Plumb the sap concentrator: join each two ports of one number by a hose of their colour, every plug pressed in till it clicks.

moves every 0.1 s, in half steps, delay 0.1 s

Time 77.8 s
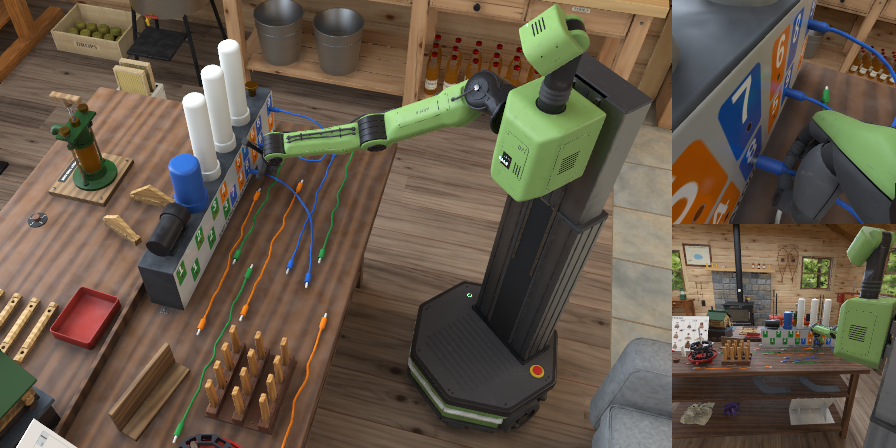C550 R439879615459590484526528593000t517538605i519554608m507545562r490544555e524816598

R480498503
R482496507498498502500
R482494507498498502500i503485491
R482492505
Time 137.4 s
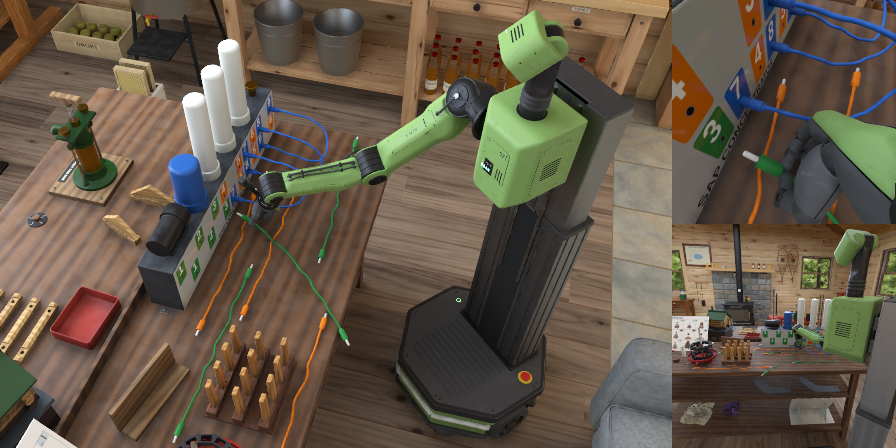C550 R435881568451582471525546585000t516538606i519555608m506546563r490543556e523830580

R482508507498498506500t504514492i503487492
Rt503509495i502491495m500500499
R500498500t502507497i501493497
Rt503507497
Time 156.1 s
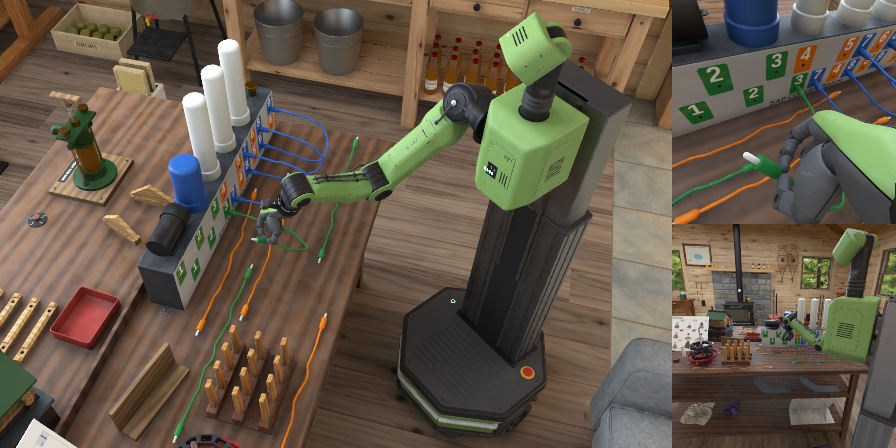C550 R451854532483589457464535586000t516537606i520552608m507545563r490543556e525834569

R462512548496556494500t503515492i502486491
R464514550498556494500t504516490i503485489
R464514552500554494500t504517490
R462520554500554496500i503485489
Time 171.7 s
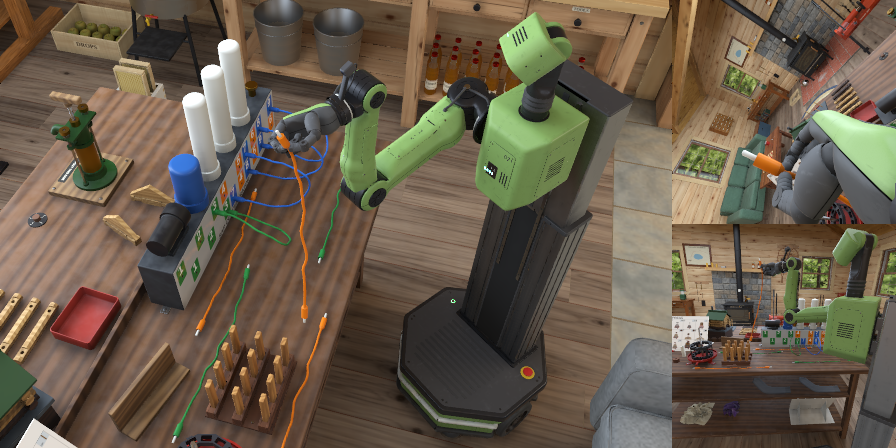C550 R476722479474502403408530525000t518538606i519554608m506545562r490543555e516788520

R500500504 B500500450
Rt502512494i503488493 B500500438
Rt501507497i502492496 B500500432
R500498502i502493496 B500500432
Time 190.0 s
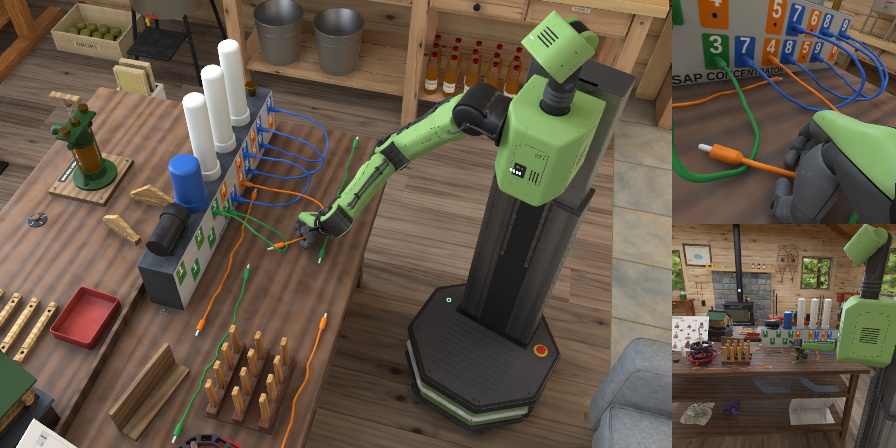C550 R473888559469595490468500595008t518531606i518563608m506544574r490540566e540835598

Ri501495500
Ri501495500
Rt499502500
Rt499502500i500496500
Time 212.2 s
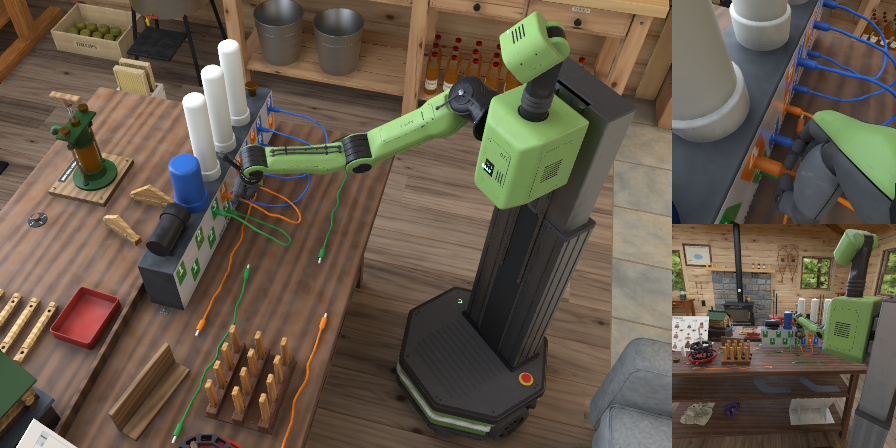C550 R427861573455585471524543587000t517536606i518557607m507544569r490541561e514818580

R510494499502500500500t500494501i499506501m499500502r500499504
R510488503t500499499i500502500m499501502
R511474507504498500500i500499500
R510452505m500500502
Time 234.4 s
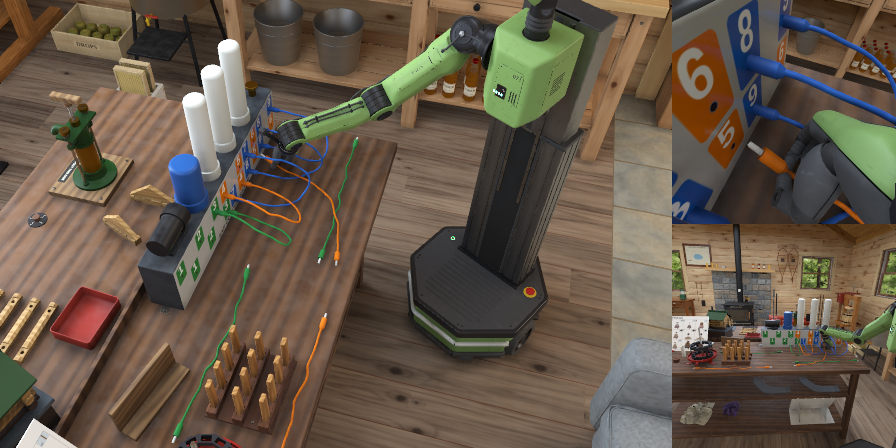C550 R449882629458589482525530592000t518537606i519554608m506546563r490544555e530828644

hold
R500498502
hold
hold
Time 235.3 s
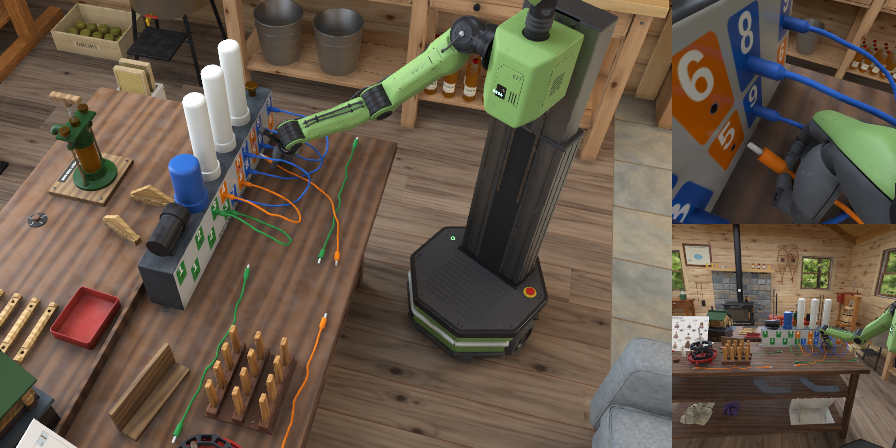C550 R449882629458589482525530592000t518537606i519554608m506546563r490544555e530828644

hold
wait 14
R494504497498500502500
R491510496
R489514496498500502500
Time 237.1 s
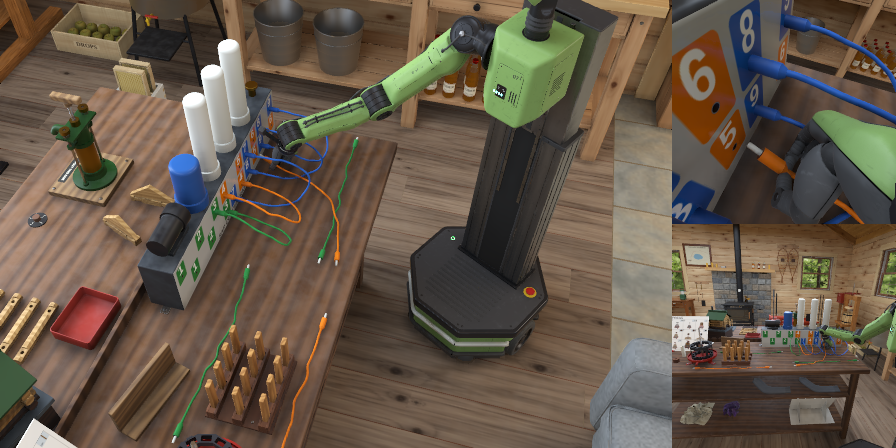C550 R448883629458589481525531592000t518537606i519554608m506546563r490544555e530828644

R488512498498500502500
R486506499498500502500
R484502501
R483500503498500500500
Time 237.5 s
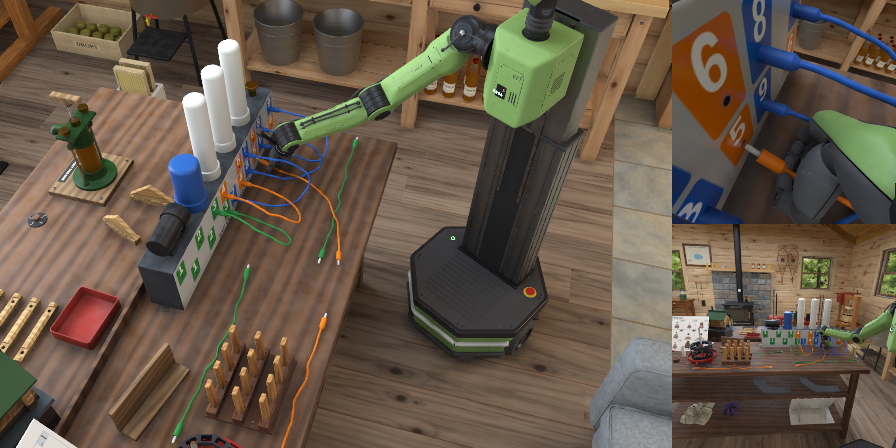C550 R446885628457588480525533591000t518537606i519554608m506546563r490544555e528826642

R485498503
R493494505
R499488504502500500500
R501484504t501508496i502491495
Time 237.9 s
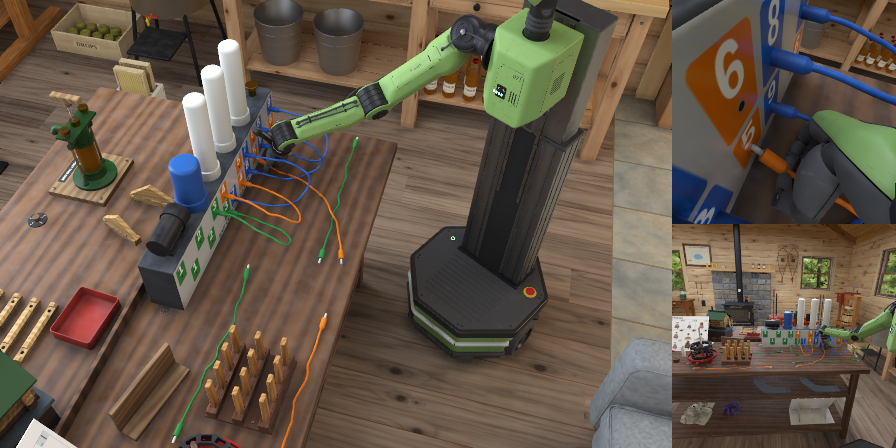C550 R444884629457588479525534591000t518537606i519554609m506546563r490544555e526824641

R501482504502500500500t501510495i502489493
R499482506502500500500t501512494i502488492
R497480506502500500500t501513493i502486491
R493480507502500500500t501514492i501485490
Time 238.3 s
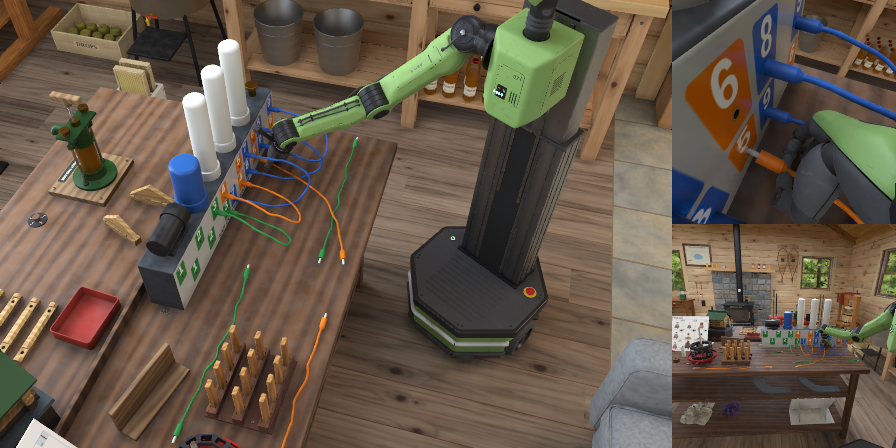C550 R445882629458589481525532591000t518538605i521555609m506546563r490544555e527825642

R493480507t501514492i502484489
R488484508
R486488508
R487492506
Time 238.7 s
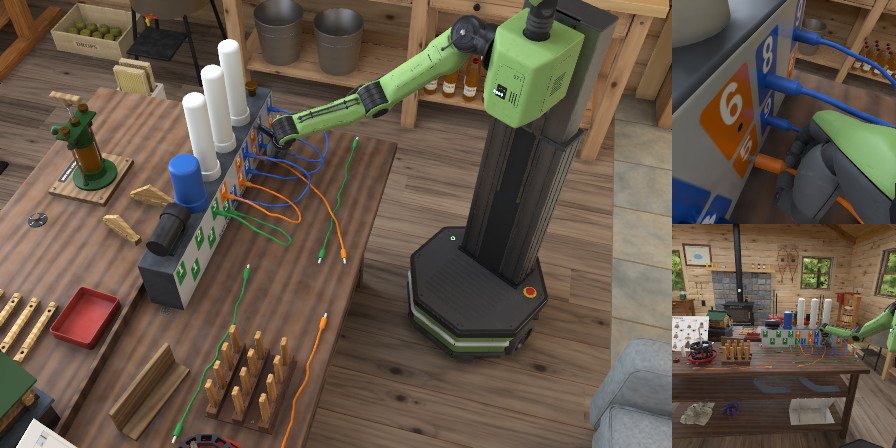C550 R444879631458589482525531592000t518538605i519555608m506546563r490544555e526824643

hold
hold
R485498503
R479500504498500502500
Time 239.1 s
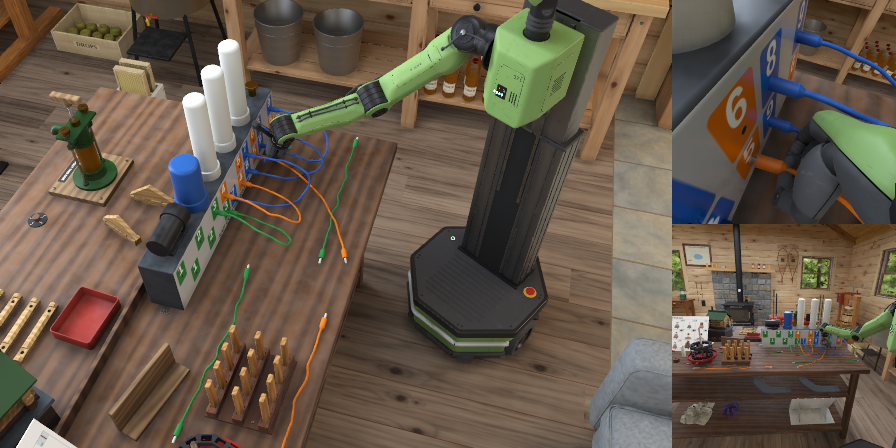C550 R444879631458589481525531592000t518538605i519555608m506546563r490544555e526824643

R473500501496500501500
R471502501496500501500
R473502505
R480502511
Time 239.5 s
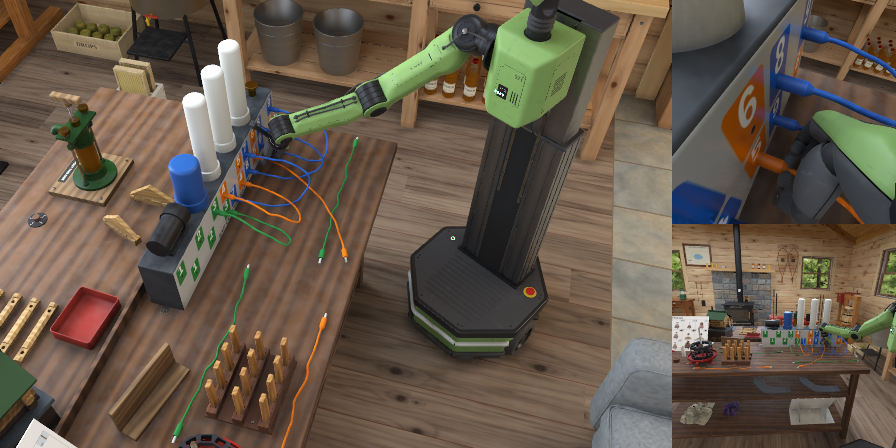C550 R442880630458588480526533591000t518539604i519555608m506546563r490544555e525822641

R480498509i503485491
R479496506
hold
hold
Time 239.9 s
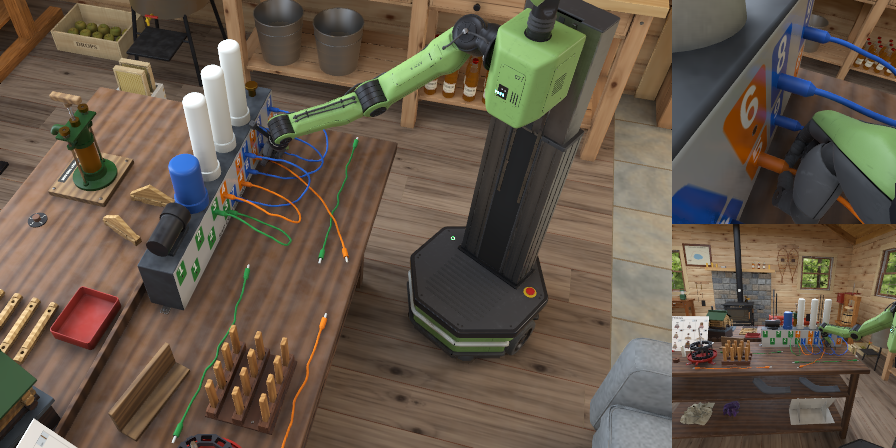C550 R442879630457588480526533591000t518539604i519555608m506546563r490544555e524821641

hold
R491494504502498500500t502511495i503486492m500499501r500499501
R503490505t501503499i501495496m500499504r500498504
R506494503502500498500t500494502i499505499m500498508r500498506
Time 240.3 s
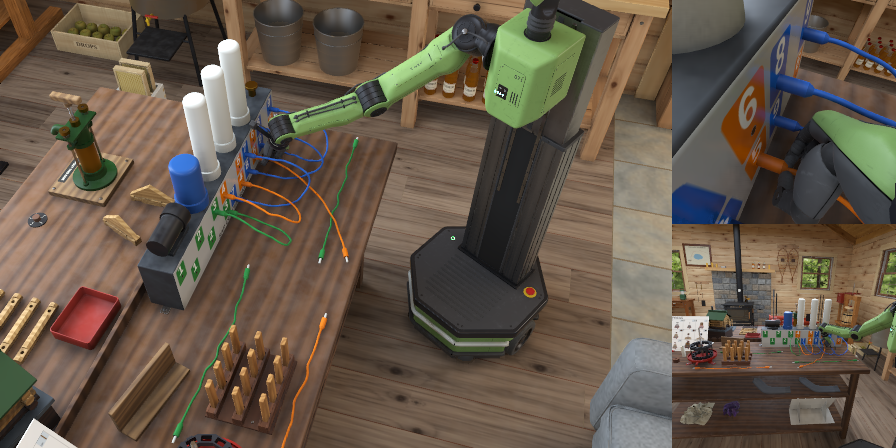C550 R442879630457588480525533591000t518539605i519555608m506545563r490543556e525822641

R508496501502500498500t500491503i499509499m500499509r500496508
R510494500t500490503i499510499r500498507
R512492500t500494501i499510500m500500505
R513484504504500499500t500498500m500500502
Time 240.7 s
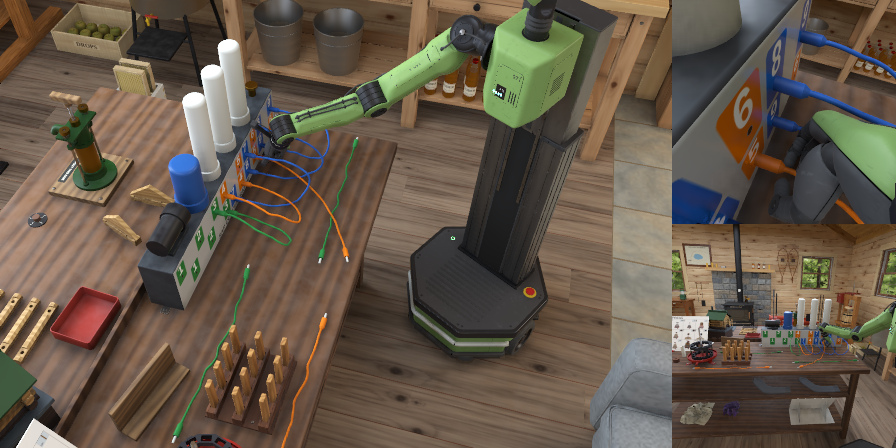C550 R443878630457588481525532592008t518530607i518561606m506543572r490539565e526823643

R515470509505502497500t500501499i499507501
R520442504505506493500i499505501
R522418490505506493500i500499501
R528404470504490499500i500496501
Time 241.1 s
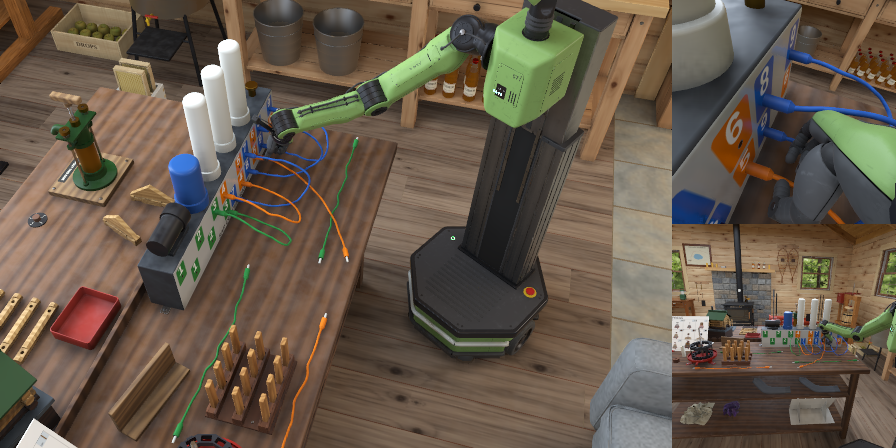C550 R447868630460590485528528592011t518530606i517568608m506543574r490540566e526823644

R531408455501472504500
R533424441501456506500i500497500
R529442432499450508500
R527462430498446510500i500500499
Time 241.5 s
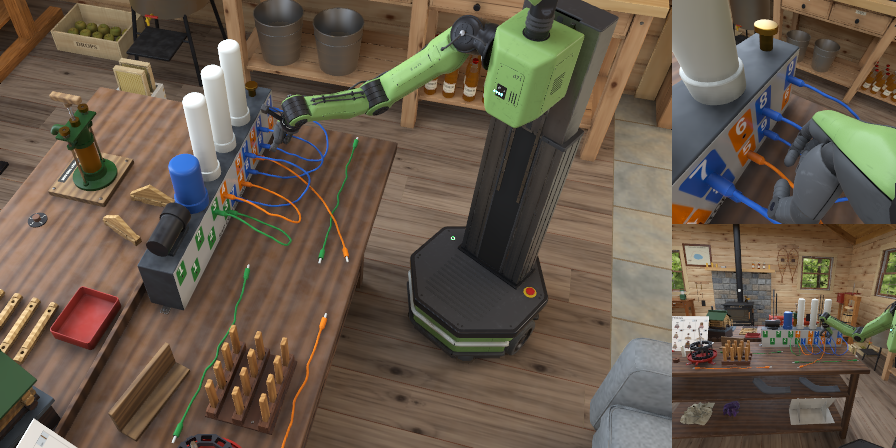C550 R453852619462589475502528596009t518530606i518564608m506543574r490540566e528826646

R527472430498446512500
R528482434499446514500
R527486438499446518500
R529492440498448520500
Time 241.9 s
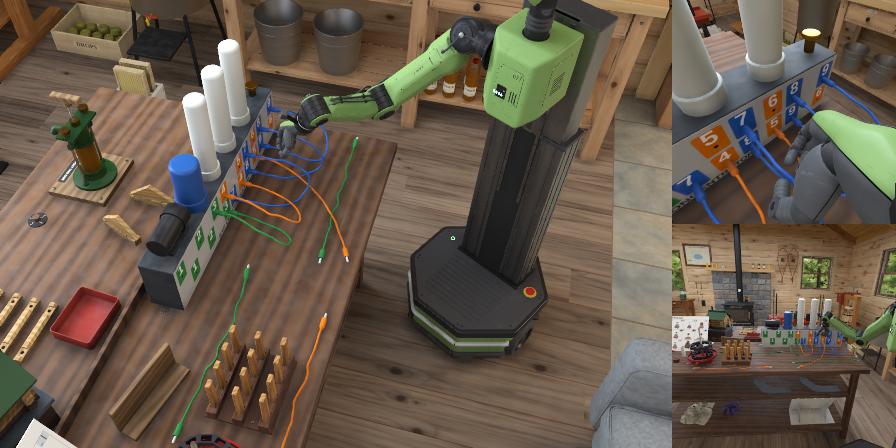C550 R458848607465586462468527591009t517530606i518564607m506543574r490540566e532830647

R531494441500448520500
R536498437501448518500
R538502436503448519500
R542506436503448519500
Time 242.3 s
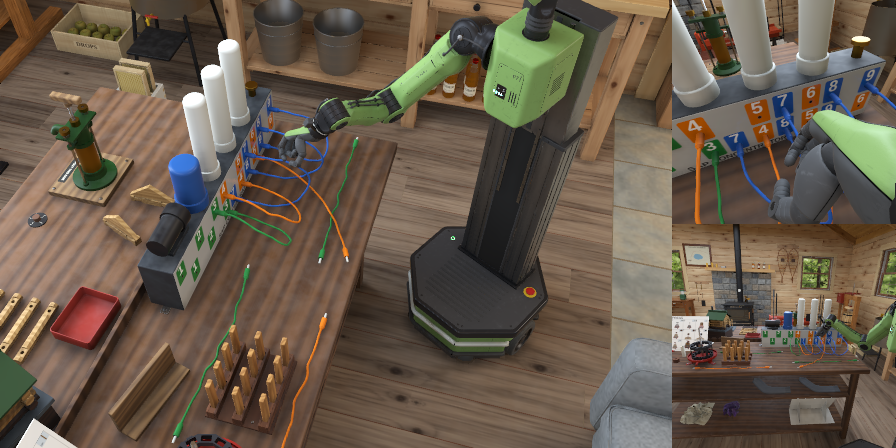C550 R465846594470581450434520572009t517530606i518564607m506543574r490540566e539836650

R546510435503448519500
R551514432503448519500
R555520431502448521500
R561526432504448521500
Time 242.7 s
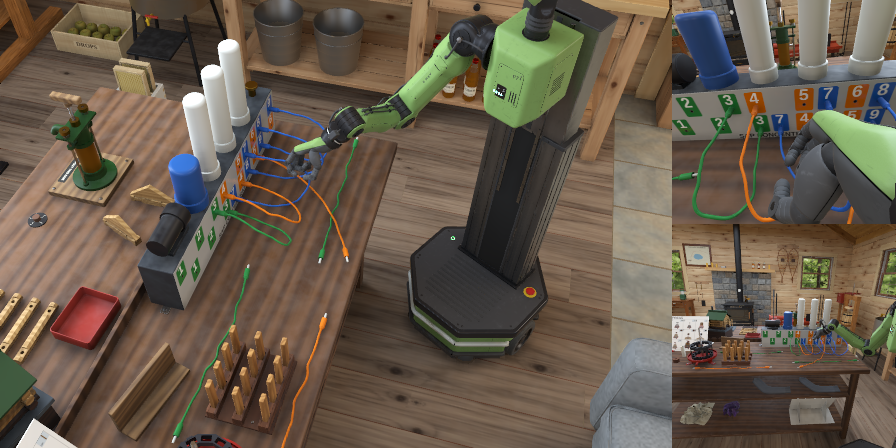C550 R474848581479579443410507543009t517530606i518564607m506543574r490540566e547842650

R567534431507448519500
R576544430509450520500
R579556433511452520500
R573570442513456517500
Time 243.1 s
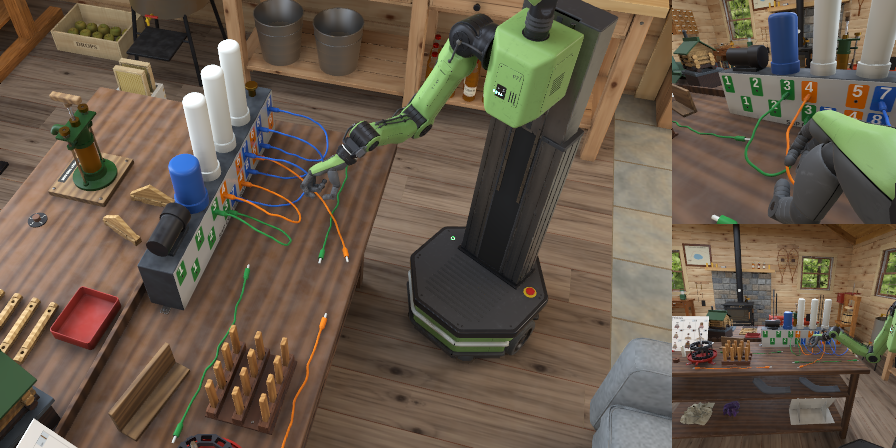C550 R491858566490580441401490504009t517530606i518564607m506543574r490540566e565850646

R563574453514464513500
R549570464513474506500
R533560475510484500500
R519550483507492495500
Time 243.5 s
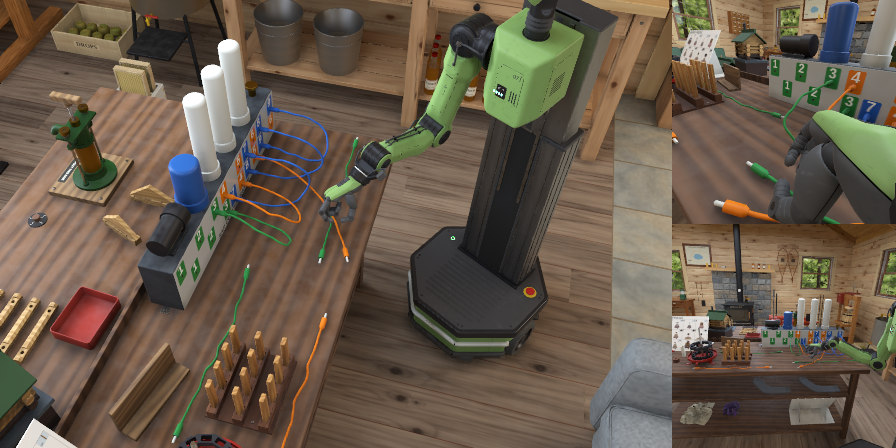C550 R500870559495585447402485484009t517530606i518564607m506543574r490540566e574852643

R512540488505498493500
R505522495503500494500
R502508498
hold
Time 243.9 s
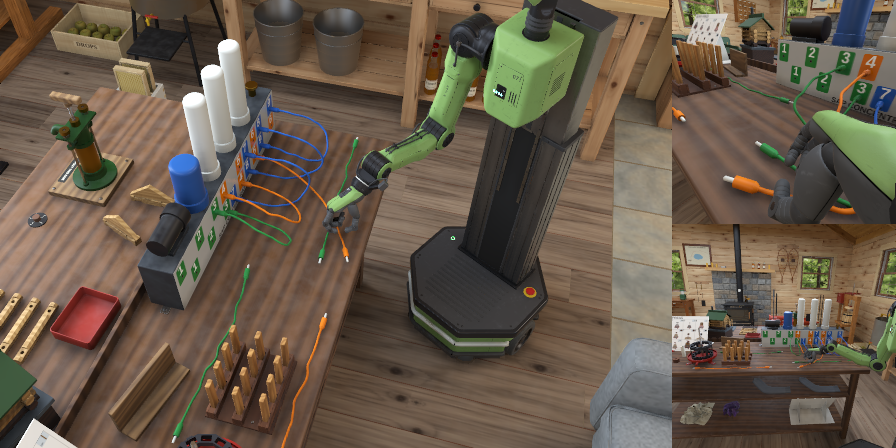C550 R503877557500586450402489482009t517530606i518564607m506543574r490540566e576853640

hold
R504516478499500494500
R509530459498500487500
R510538457501500486500
R507536473504500489500
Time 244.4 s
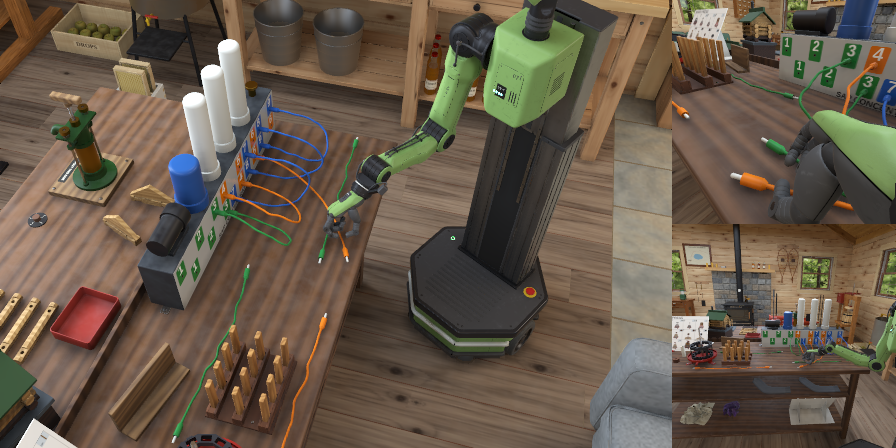C550 R504880553503586449402493482009t517530606i518564607m506543574r490540566e577853636

R502532488505500493500
R501528496505500495500
R500516498503500496500
hold
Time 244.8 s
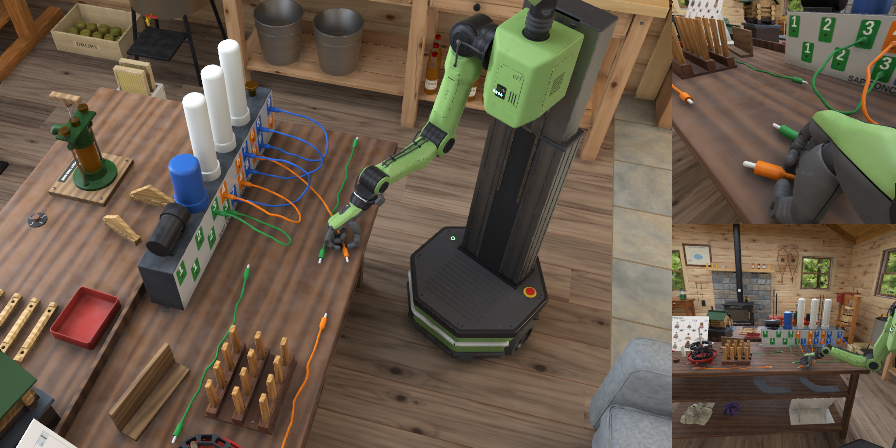C550 R505887549509587452402500482009t517530606i518564607m506543574r490540566e576852631

hold
Ri500500501
Rt500503501i501496501
Rt500504500
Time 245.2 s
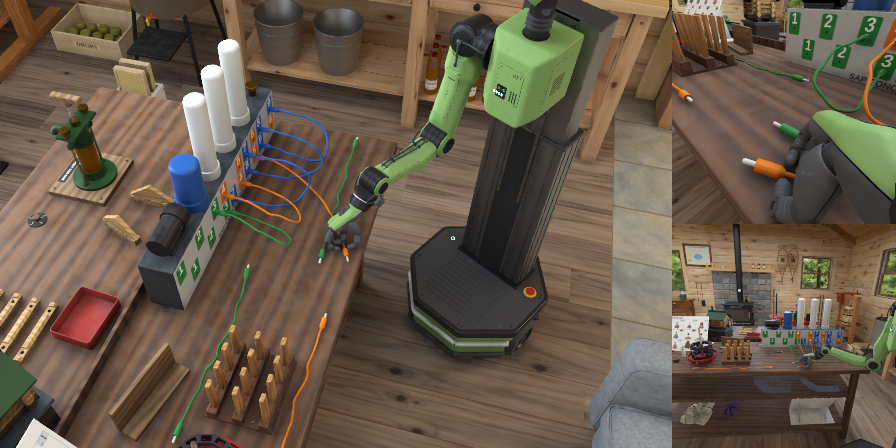C550 R505887549509587452402500482009t518530606i518564607m506543574r490540566e575852631

Rt500504500i501495500
Ri500495500
Rt500502500i500495500
Ri500495500
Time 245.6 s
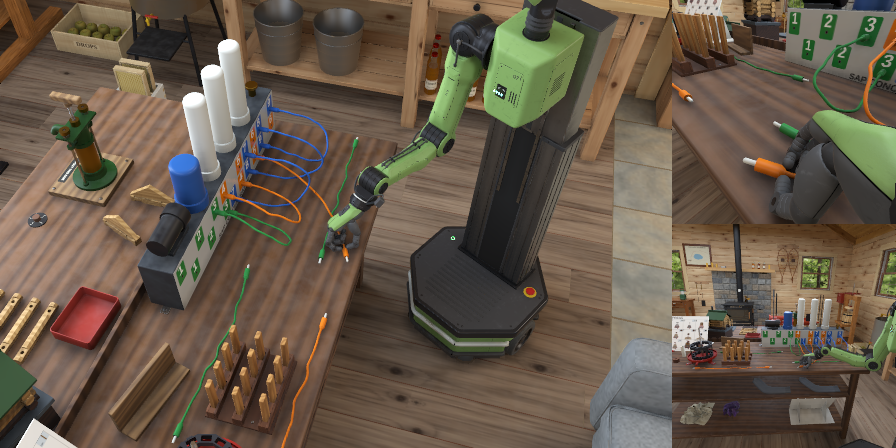C550 R505887549509587452402500482002t518534606i519558608m506543574r490540566e575852631

Rt499499500i500495500
Rt500502498i501496498
Rt501509495i502491495m500500498r500501498
Rt502516492i503487491m500500497r500500497
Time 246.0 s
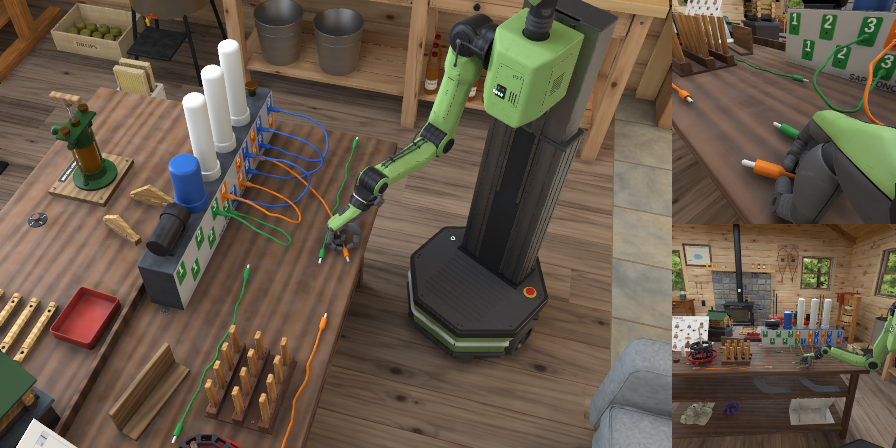C550 R505887549509587452402500482001t518533606i519555608m506543574r490540566e575852631

R500498502500500502500t502516492i503487492m500500497
R494476511497500508500t501513493i502489493m500500497r500500497
R484448521494502513500t501509496i502492496m500500497r500500497
R464420532492508513500t501506498i501494498m500500497
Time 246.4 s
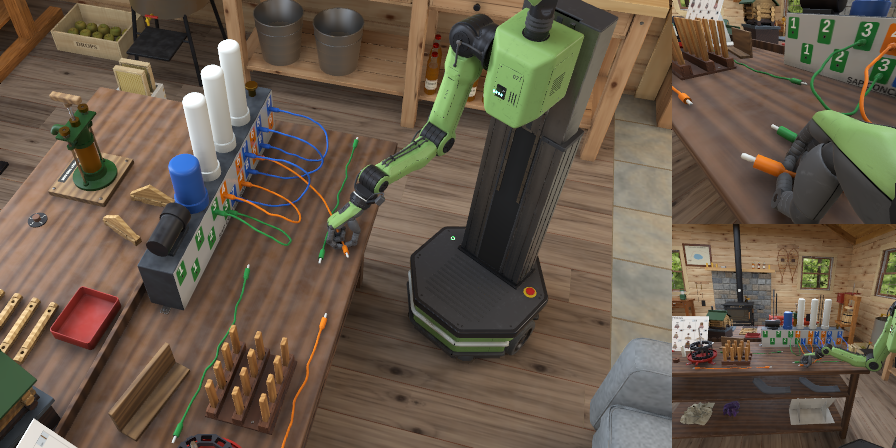C550 R503883551505587450402496482000t518537605i520554607m506543569r490540561e576852634

R447406537490516510500m500500497r500501497
R428402536488528500500m500500497
R421408534488538488500t501507496i501493496m500500497r500501497
R421420531490544478500
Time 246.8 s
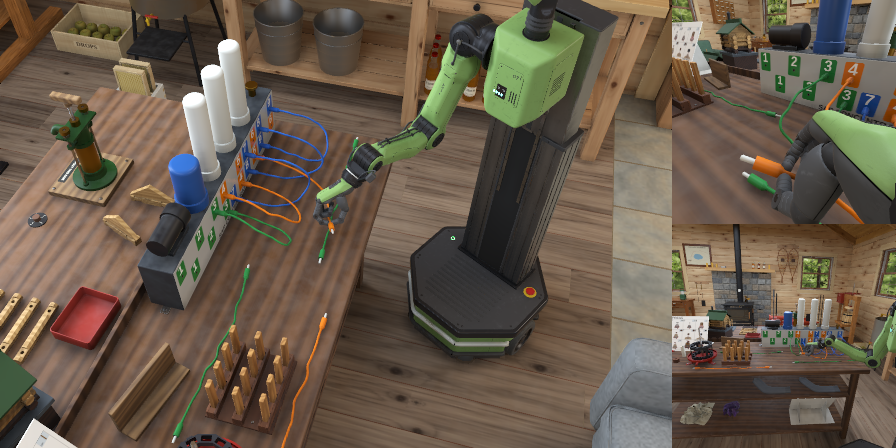C550 R492866558496583444400493497000t517536606i519554608m507543566r490541559e569851638

R430436530491548472500m500501498r500501498
R438450529494550468500
R442458528495550469500t501508496i500492496m500501498r500501499
R448466527495548471500r500501499
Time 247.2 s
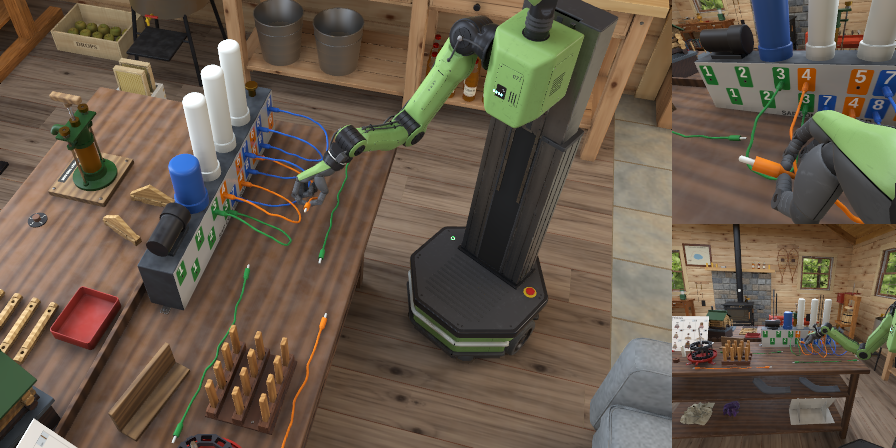C550 R478853563493581441406514530000t518536606i520554608m506544564r490542556e553844635

R452472528495550471500
R454476528492552474500t501510495i502491495
R454480528492552476500t501508496i502492496
R456486533489552480500t501510495i501491495
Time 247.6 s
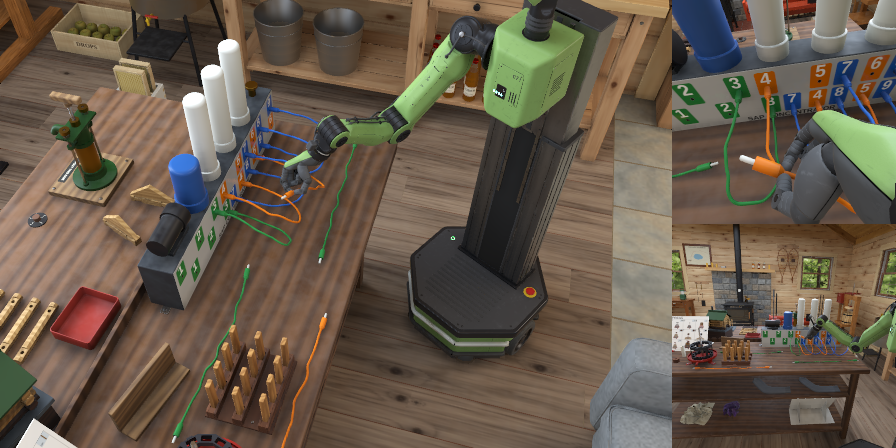C550 R467847569487579440430535562000t518536606i521553608m507545563r490543556e539835628

R457488535488554486500t501508496i499492496
R459494537486554489500t501510495i500491495
R458498539485556491500t502512494i502489494
R462508542485556493500t502513493i503488493
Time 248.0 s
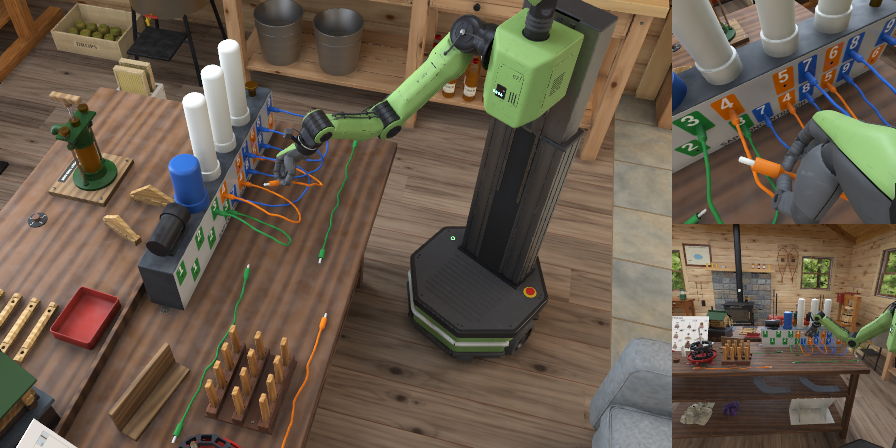C550 R459846575473576441457546578000t517536606i519553608m507545563r490543556e535830627

R464512544485556495500t502515491i502487491
R465522549487556496500t502517490i502485490
R465528549489556494500
R464540550491556492500t502515492i502487492
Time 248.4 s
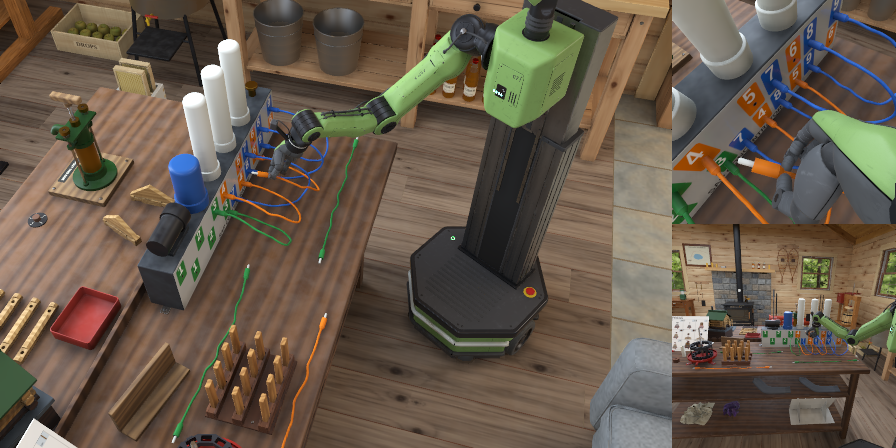C550 R450849584454572448492555583000t517537606i520553608m507545563r490543556e531827628

R464548550493552493500t501510495i501491495m500501500
R468554543494540497500t501511494i501490494
R471552535496524499500t502513493i502488493
R475544524499510504500t502514492i502487492
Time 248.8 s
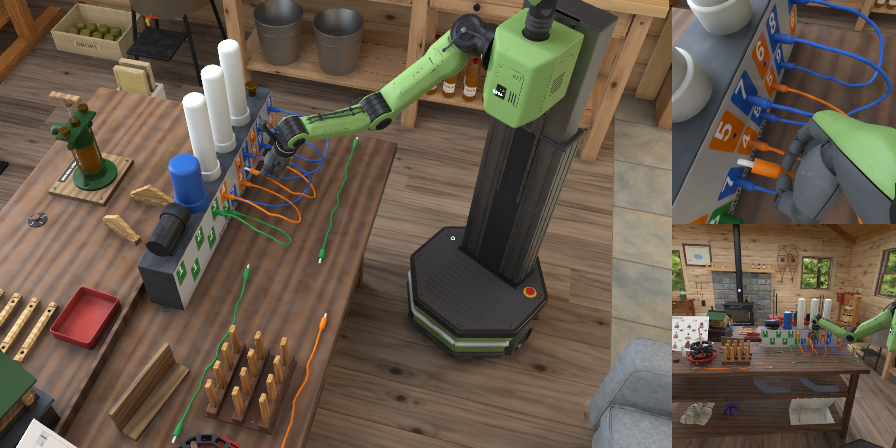C550 R443859594442571461520559578000t517537607i520553608m507545563r490543556e528824629

R479534516499502504500t502516491i502486491
R488520508499500504500t502515491i503487491
Rt502510495i502491495
Rt501508496i501493496
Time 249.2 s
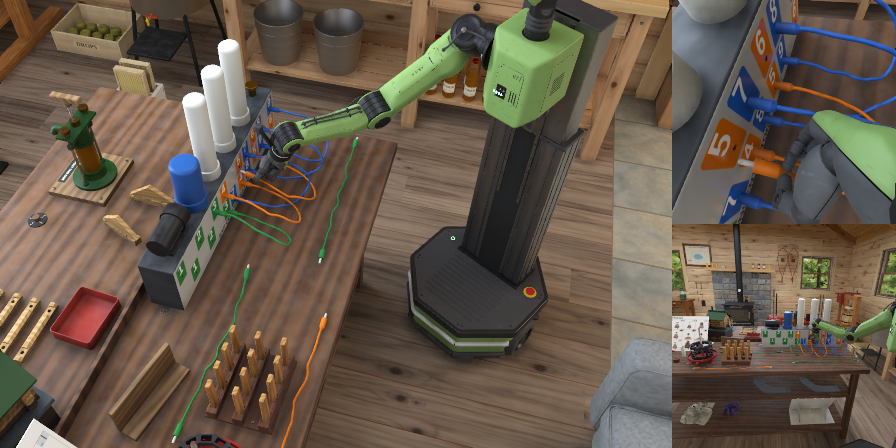C550 R439865597439570462521560577000t517537606i519553608m507545563r490543556e527823629

hold
hold
hold
R504496511504500499500
R504492521507500497500
